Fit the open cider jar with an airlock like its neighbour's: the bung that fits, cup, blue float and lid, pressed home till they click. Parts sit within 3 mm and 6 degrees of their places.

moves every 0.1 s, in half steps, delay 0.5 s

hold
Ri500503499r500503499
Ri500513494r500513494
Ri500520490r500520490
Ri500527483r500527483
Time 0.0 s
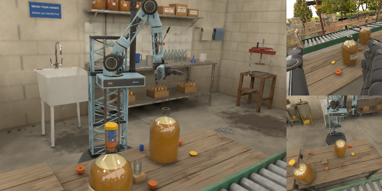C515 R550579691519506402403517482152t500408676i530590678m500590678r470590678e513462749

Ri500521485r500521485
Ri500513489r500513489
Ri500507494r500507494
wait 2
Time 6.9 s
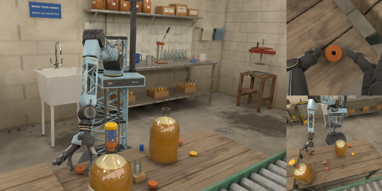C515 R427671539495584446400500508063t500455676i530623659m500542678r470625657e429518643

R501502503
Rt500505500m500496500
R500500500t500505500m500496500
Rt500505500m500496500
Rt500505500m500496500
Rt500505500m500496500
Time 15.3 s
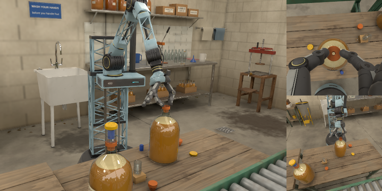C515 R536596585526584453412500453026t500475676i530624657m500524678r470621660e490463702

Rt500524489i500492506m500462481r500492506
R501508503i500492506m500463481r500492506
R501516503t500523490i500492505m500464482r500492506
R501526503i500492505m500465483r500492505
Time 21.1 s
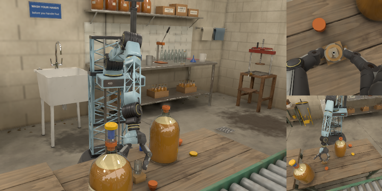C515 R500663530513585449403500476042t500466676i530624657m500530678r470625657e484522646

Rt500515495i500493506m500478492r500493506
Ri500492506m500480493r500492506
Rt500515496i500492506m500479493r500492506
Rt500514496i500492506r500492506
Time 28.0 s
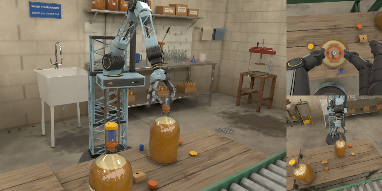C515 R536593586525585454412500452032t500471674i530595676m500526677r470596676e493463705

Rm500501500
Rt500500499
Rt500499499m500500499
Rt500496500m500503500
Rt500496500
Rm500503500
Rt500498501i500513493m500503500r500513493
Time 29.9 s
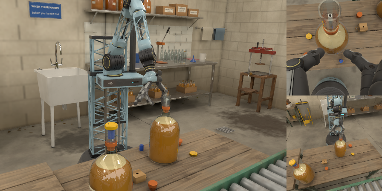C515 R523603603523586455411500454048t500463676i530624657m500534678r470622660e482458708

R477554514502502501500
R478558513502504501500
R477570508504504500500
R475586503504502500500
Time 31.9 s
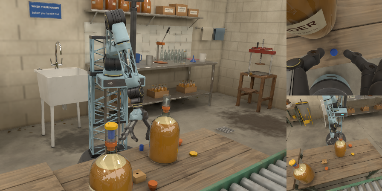C515 R505661607516591461408500462048t500463676i530624657m500534678r470624657e458491659

R500516500t500504500i500499500m500495499r500499500
Rt500499501i500502498m500503501r500501499
Ri500503497m500502501r500502498
Ri500503497r500505496
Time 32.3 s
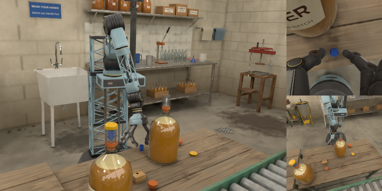C515 R505669607516591461408500462039t500468675i530624657m500530678r470624657e457498653

Rt500501500i500504496m500499500r500503497
Rt500505500m500495500
Ri500505495
Rt500505500m500495500
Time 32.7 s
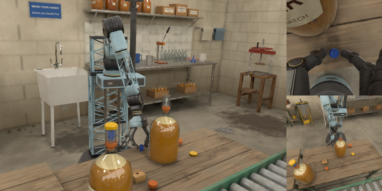C515 R505671607516591461408500462036t500469676i530621660m500529678r470622659e456501651

Rt500505500m500495500
Rt500505500m500495500
Rt500505500m500495500
Rt500501499m500497499r500499501
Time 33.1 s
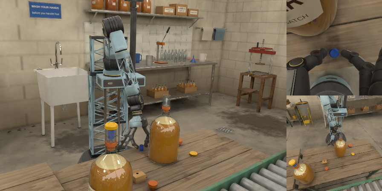C515 R505671607516591461408500462030t500472676i530620661m500525678r470625657e456501651

Rt500503498i500503498m500493497r500495504
Rt500505498i500498502m500491496r500493506
R500496500i500494505m500492497r500492506
R499478502i500491507r500492506
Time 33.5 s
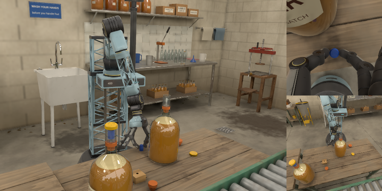C515 R505671607516591461408500462022t500477676i530619662m500522679r470625657e456500651

R499456502i500492506r500492506
R501428503i500494504r500492505
R500408506500498500500r500492505
R498396510i500498502r500492505
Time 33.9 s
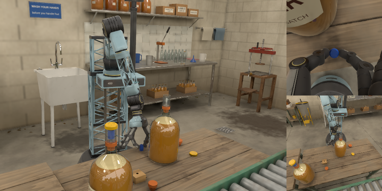C515 R505671607516591461408500462021t500477675i530618663m500520677r470618662e456500651

R500392511500498500500i500496502r500492505
R502392512500498500500i500497502r500492505
R500394511500496500500i500499500r500492504
R500406511
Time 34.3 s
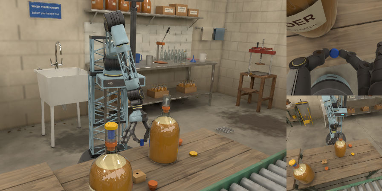C515 R505657608516591461408500461020t500477675i530609670m500520677r470608669e458488661

R501418507
R502426505502498501500i500506496r500498501
R502430505
R503434503
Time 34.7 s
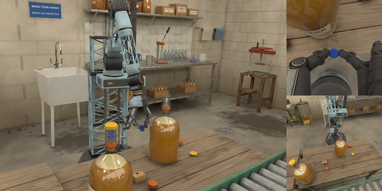C515 R505635610518590461409500459020t500477675i530603674m500520677r470599675e463469681

R506436502499498502500
R507434499
R510430496501498503500
R516428493
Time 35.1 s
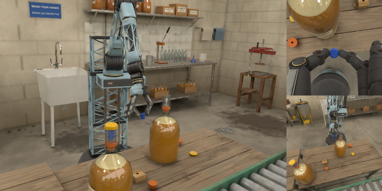C515 R505618612519590462409501458020t500477675i530602674m500520677r470595676e471459699

R526420485500498500500
R537412474500496500500
R550418462
R563430450499496502500
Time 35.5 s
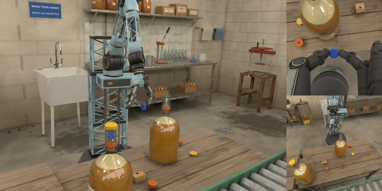C515 R507603612519591462410500457020t500477675i530603674m500520677r470595676e477454713

R569442442e551518492
R571450436500498500500e574530489
R572464434e579538480
R565478436498498499500e566538471
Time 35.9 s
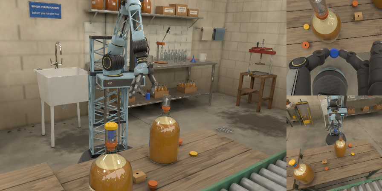C515 R514586607519591462411500455020t500477675i530603673m500520677r470595676e480452722

R544496445498498499500
R527508461
R513512479
hold
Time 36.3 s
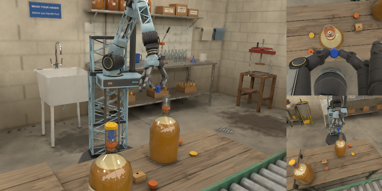C515 R530575594519591463412500453020t500477675i530603673m500520678r470595676e494458719

hold
hold
R500512500
R500522500
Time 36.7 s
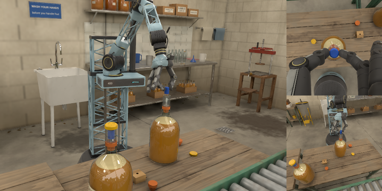C515 R537575586519591463412500452020t500477675i530603673m500520678r470595676e501463713

R500524500
R499520502
R499512502
hold
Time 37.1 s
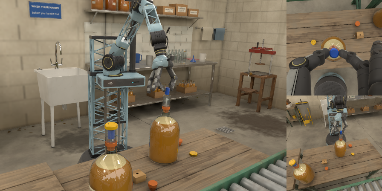C515 R536576586520591463412500452020t500477675i530603673m500520678r470595676e501463713

hold
Rt500503499i500503498m500496499
Rt500499500i500501500m500499500
Rm500501500
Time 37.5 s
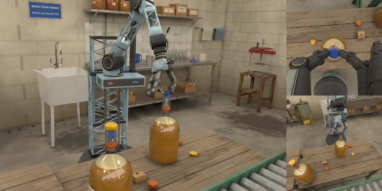C515 R537580586520591463412500452020t500477675i530603673m500520677r470595676e501464712

Rt500499500
Ri500501500m500502500
Rt500499500m500502500r500502499
Rt500495500i500503498m500507501r500505497
Rt500490500i500509494m500512501r500516491
Rt500488500i500516489m500517501r500520488
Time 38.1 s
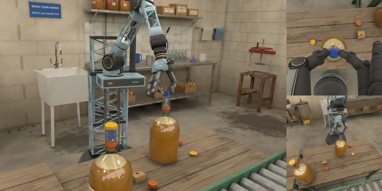C515 R537580586520591463412500452022t500475676i530603674m500521677r470595676e501464712

Rt500492500i500512491m500510500r500519488
Ri500506495m500504500r500513491
Ri500505496m500499500r500509493
Ri500507495m500499500
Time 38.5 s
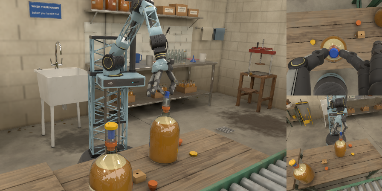C515 R537580586520591463412500452029t500472676i530604673m500524678r470598674e501464712

Ri500506496
Ri500505496r500501499
Ri500506495r500501499
hold
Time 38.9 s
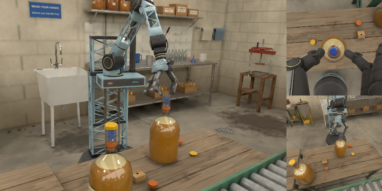C515 R537580586520591463412500452050t500463676i530613667m500536678r470621660e501464712

R503490497500498500500t500496500i500504496m500503500r500502498
R512474492500496500500t500493500m500507500
R532464480501488503500t500490500i500503497m500509500
R561470467503478503500m500507500
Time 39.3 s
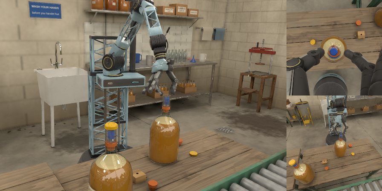C515 R537580586520591463412500452050t500463676i530619662m500536678r470624658e501464712

R582478451504470506500
R592482444504466506500i500505496
R594480445502466505500
R595482448503466503500i500502498
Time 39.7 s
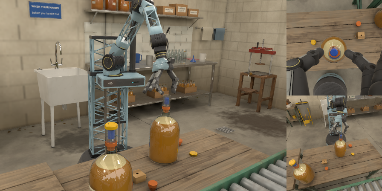C515 R538577585521591463413499450058t500459676i530621661m500540678r470623659e502465711

R595498452504466506500
R591524462504466506500
R581554477506468507500e543590442
R564578496505474509500e550584462
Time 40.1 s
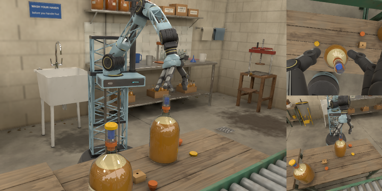C515 R556572575523593471426497432069t500453676i530624658m500545678r470623659e508475699

R547594513505482509500e544566481
R529600525506488507500
R516600530506492507500
R510602534503494508500
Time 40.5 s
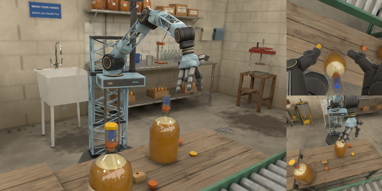C515 R575573566524595480445496416069t500452676i530625657m500545678r470623659e516493684

R506604539503496508500
R499600540504498506500
R495600539504500506500
R495600539503500508500
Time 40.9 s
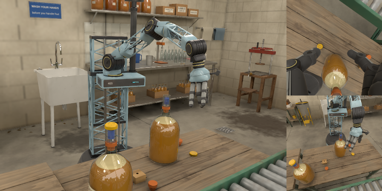C515 R584593569520597487457497410069t500452676i530625657m500545678r470623659e524505681

R496602542505500509500
R496602542505500509500
R495600539503500508500
R494600541503498508500
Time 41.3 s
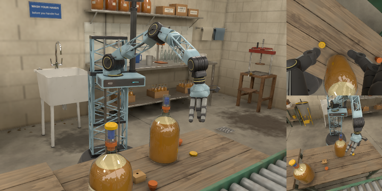C515 R585615577515598491459497409069t500452676i530625657m500545678r470623659e530510683

R497598540504498506500
R496594537504500506500
R496578531502500505500
R497556523502500505500
